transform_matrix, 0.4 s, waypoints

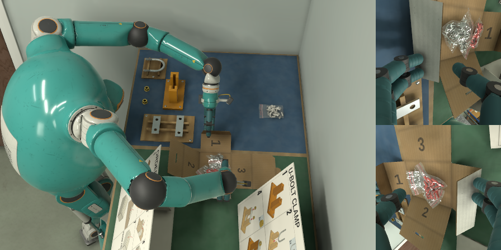R 372 -422 85, 32 46 -83, -45 -69 -56, 94, tips 0 -55 146, 12 56 147, -12 56 146. L 438 -206 75, -31 -48 -82, -44 -69 57, 40, tips 0 29 146, 12 -29 147, -12 -29 147. Base. Camera -184 -1197 1557, 30 55 -78, 88 -48 0
right matrix: 0.835 -0.450 0.318 0.372 -0.550 -0.693 0.465 -0.422 0.011 -0.563 -0.826 0.085; gripper: 0.094; thumb: 0.000 -0.055 0.146; index: 0.012 0.056 0.147; middle: -0.012 0.056 0.146
left matrix: 0.843 -0.441 -0.306 0.438 -0.537 -0.690 -0.485 -0.206 0.003 0.573 -0.819 0.075; gripper: 0.040; thumb: 0.000 0.029 0.146; index: 0.012 -0.029 0.147; middle: -0.012 -0.029 0.147
base: 0.000 0.000 0.000

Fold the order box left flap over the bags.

right matrix: 0.835 -0.468 0.290 0.388 -0.550 -0.726 0.413 -0.397 0.017 -0.504 -0.863 0.099; gripper: 0.092; thumb: 0.000 -0.055 0.145; index: 0.012 0.054 0.147; middle: -0.012 0.053 0.147
left matrix: 0.844 -0.455 -0.283 0.423 -0.536 -0.715 -0.449 -0.231 0.002 0.531 -0.848 0.092; gripper: 0.039; index: 0.012 -0.027 0.147; middle: -0.012 -0.028 0.147
